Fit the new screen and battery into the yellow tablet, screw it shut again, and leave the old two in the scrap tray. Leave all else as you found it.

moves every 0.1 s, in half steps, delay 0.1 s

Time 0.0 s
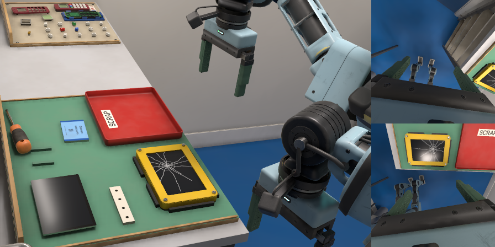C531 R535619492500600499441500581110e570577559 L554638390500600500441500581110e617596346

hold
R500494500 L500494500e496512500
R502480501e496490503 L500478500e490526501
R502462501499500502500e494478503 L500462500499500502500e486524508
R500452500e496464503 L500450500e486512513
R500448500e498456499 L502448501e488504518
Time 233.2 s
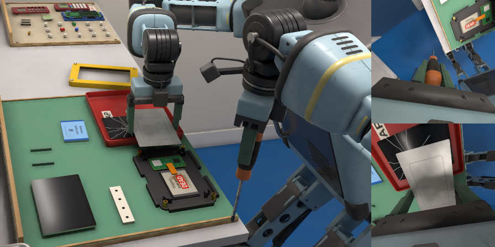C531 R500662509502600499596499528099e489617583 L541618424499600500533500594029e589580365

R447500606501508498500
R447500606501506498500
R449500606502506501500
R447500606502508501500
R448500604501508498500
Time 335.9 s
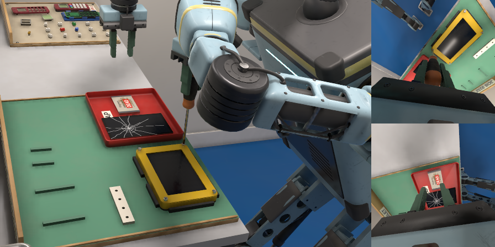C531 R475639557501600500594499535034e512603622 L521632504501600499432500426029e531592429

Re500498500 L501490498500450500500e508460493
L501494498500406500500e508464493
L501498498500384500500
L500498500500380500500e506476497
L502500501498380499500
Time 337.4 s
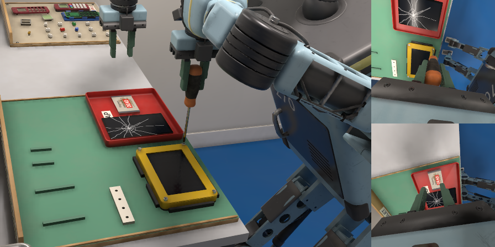C531 R475639557501600500594499535034e512603622 L521630504500600501595500532029e537572427

L500498500500380500500
L499498502500378500500e520456513
L499500502499380497500
L498498499498382499500
L498500499500382500500e523460517
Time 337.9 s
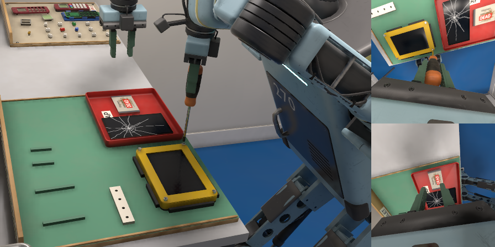C531 R475639557501600500594499535034e512603622 L521630504499600500500500600029e541562430

L498500499500386500500
L500498500500394500500e508488507
L500498500500414500500e496506498
L498500499500454500500
L498500499500486500500
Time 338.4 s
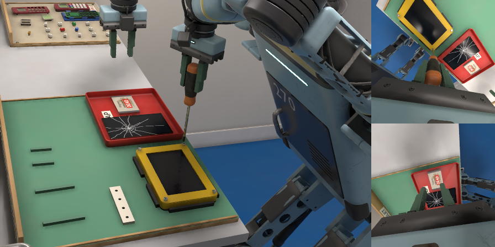C531 R475639557501600500594499535034e512603622 L521630504500600499416500555029e545556433

hold
hold
L501508498
L504514497500508500500e487522491
L503512499500550500500e476542482
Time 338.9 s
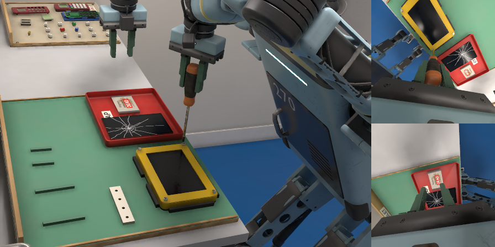C531 R475639557501600500594499535034e512603622 L521631504500600499413500550029e544556433

L500504500500594500500e476546482
L502502501500616500500
L502502501500620500500
L503504499500622500500e484536487
L501504498501620498500
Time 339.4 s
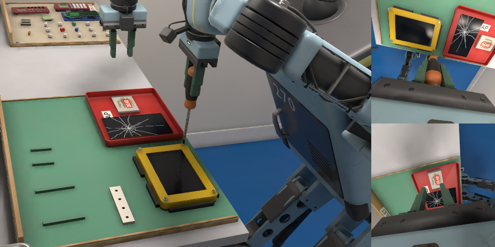C531 R475639557501600500594499535034e512603622 L521632504498600499476500597029e538568429

L501504498501620498500e486536492
L503504499501620498500
L503504499500620500500e489532494
L503504499500620500500
L503504499499614497500e491528500
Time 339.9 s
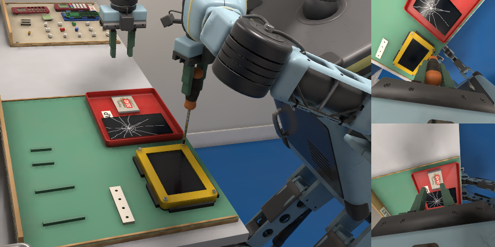C531 R475639557501600500594499535034e512603622 L521632504498600501577501564029e535576426

L503504499499608497500e496514500
L503504499499612497500
L503504499499616497500e493524501
L503504499499618497500
L503504499499620497500e494522503
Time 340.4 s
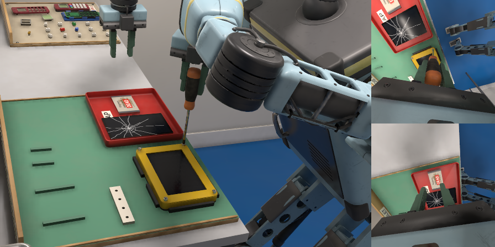C531 R475639557501600500594499535034e512603622 L521632504499600501594501465029e534582426

L501504498501620498500
L501504498501620498500
L501504498498622499500e494522506
L503504499498622499500
L503504499498622499500
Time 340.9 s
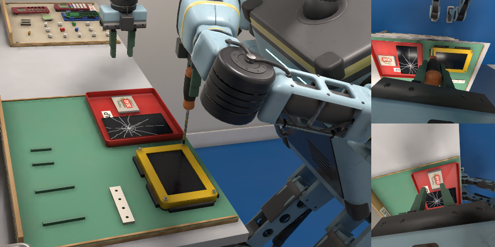C531 R475639557501600500594499535034e512603622 L521632504500600501509501400029e532588427

L500504500499618497500e496516507
L500498500499584497500
L503492499499536497500e498508504
L503488499498474499500e499504502
L501492498498418499500e501496498
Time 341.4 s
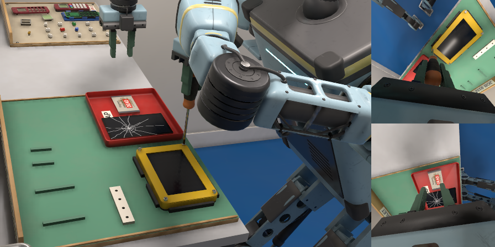C531 R475639557501600500594499535034e512603622 L521631504501600500433500426029e531592428

L500496500500388500500e504484493
L500500500500382500500
L500500500498380499500
L502500501498380499500e504480497
L502498501498380499500
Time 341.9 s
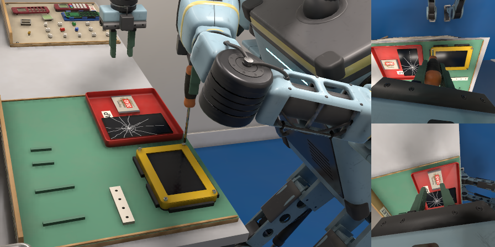C531 R475639557501600500594499535034e512603622 L521631503501600500511500401029e532589427

L500500500500380500500e506474497
L500500500500380500500
L500498500498380499500
L502498501498380499500e507474499
L499500502500382500500
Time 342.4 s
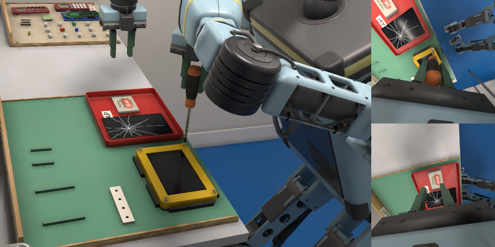C531 R475639557501600500594499535034e512603622 L522630503500600501597500478029e533583426

L499498502500382500500e511466501
L500498500498380499500
L498500499498380499500
L497500501500380500500e511468504
L499498502500380500500
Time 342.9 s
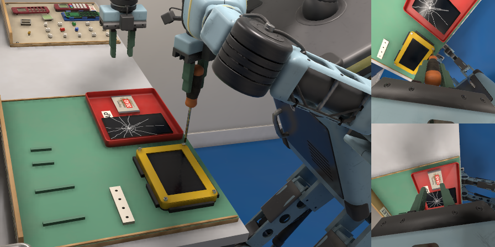C531 R475639557501600500594499535034e512603622 L521631504499600500563500578029e536575427

L500498500500382500500
L498500499500382500500e514466508
L498500499500380500500
L498498499498380499500e518460512
L498498499498382499500
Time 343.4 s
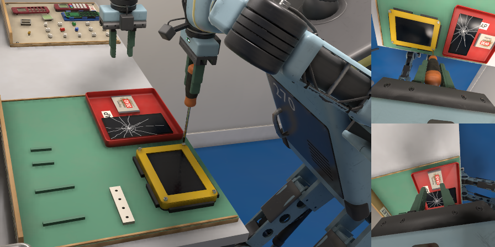C531 R475639557501600500594499535034e512603622 L521631504499600500457500590029e539565429

L500498500500414500500
L500500500502462501500
hold
hold
L502508501
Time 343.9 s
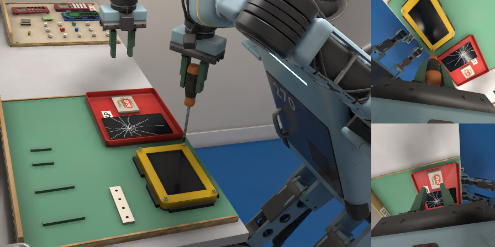C531 R475639557501600500594499535034e512603622 L521631503499600499413500549029e542560431

L502514501500508500500
L500512500500550500500e491516500
L500504500500594500500e486528492
L500504500500616500500
L502504501500622500500e482540488
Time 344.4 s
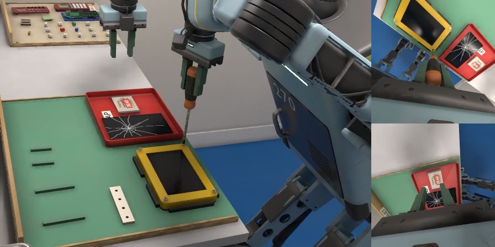C531 R475639557501600500594499535034e512603622 L521632504499600499436500577029e540564430

L502504501500620500500
L502504501500620500500e486536488
L501504498501622498500
L501504498501622498500e489534492
L501504498501622498500
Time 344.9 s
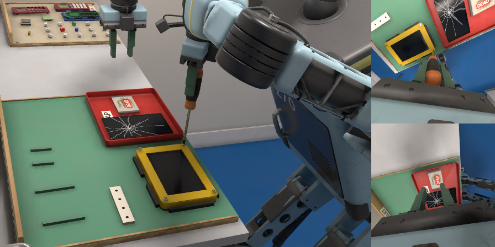C531 R475639557501600500594499535034e512603622 L521632504498600500541501591029e536573427

L503504499500620500500
L503504499500620500500e490532497
L501504498501622498500
L501504498501622498500e493528496
L501504498501620498500
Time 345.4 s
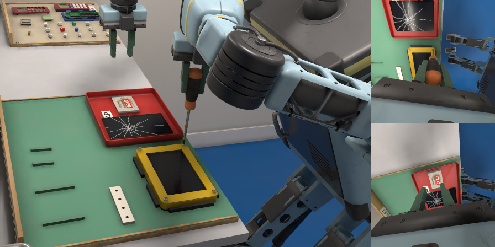C531 R475639557501600500594499535034e512603622 L521632504499600501600501502029e534582426

L503504499500620500500
L503504499500622500500e495522502
L501504498499622497500
L501504498499622497500
L501504498499620497500e495522504
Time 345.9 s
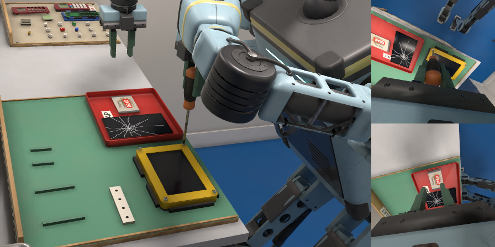C531 R475639557501600500594499535034e512603622 L521632504500600501545501411029e532588427

L501504498498620499500
L502506501500622500500
L500504500498612499500e497512505
L500496500499572497500
L501490498499518497500e505474496
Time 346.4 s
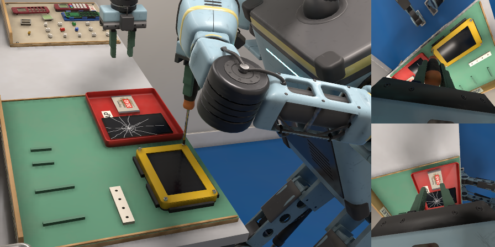C531 R475639557501600500594499535034e512603622 L521632504500600500441500419029e531592428

L501488498500454500500e507460492
L501494498500406500500e508464493
L501500498500384500500
L500500500498380499500e506476497
L500498500498380499500
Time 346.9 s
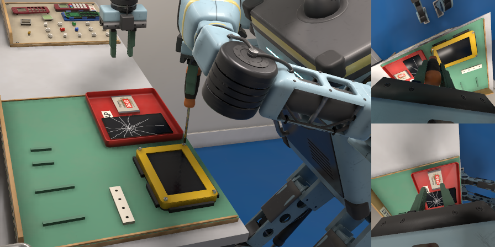C531 R475639557501600500594499535034e512602622 L521631503501600500484500401029e533585427

L502498501500380500500e508472498
L502498501500380500500
L500500500498382499500
L500500500498386499500
L501500503500392500500
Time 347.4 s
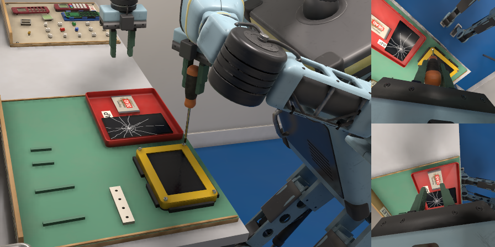C531 R475639557501600500594499535034e512603622 L521631503500600501582500442029e534579426

L500498500500390500500
L500498500500386500500e510472503
L500500500498382499500
L499500502500382500500e514464508
L499498502500380500500
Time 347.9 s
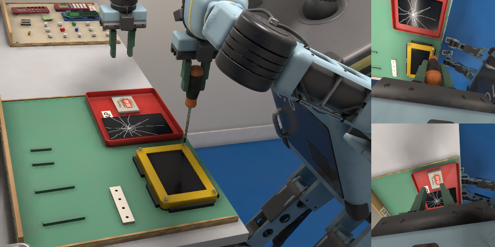C531 R475639557501600500594499535034e512603622 L521631504499600500590500543029e537572427

L500498500500378500500e517462507
L500498500500378500500
L498498499500380500500e519460515
L497500501501382498500
L497500501501382498500e522460519
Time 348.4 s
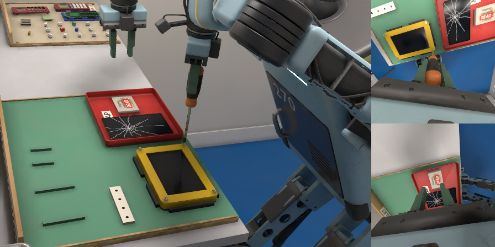C531 R475639557501600500594499535034e512603622 L521631504499600500500500600029e541562430

L498498499498386499500
L498498499498392499500e514478512
L500500500500414500500e496506498
L500500500500456500500
L498500499500486500500
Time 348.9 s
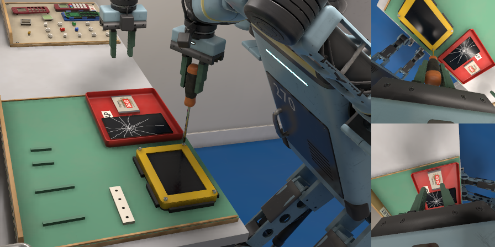C531 R475639557501600500594499535034e512603622 L521631504500600499420500560029e545556433

L500500500
hold
L500502500
L501510498
L501514498500518500500
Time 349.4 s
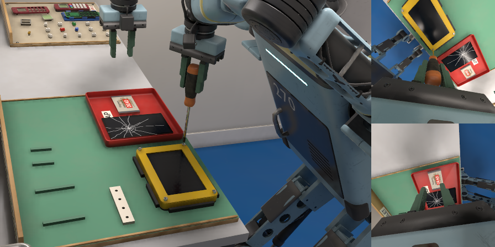C531 R475639557501600500594499535034e512603622 L521631504500600499413500549029e544556433

L502508501500564500500
L500504500500604500500e480536487
L500502500500620500500
L501502498500620500500e481540485
L503504499500620500500
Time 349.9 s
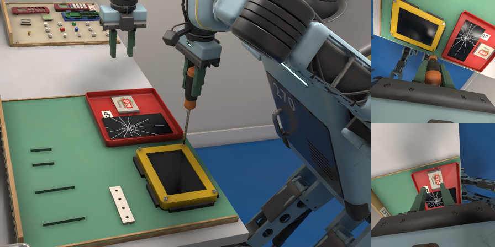C531 R475639557501600500594499535034e512603622 L521632504499600499461500592029e540563430

L503504499500620500500e483538489
L503504499500620500500
L501504498501622498500e488532493
L501504498501622498500
L501504498501620498500
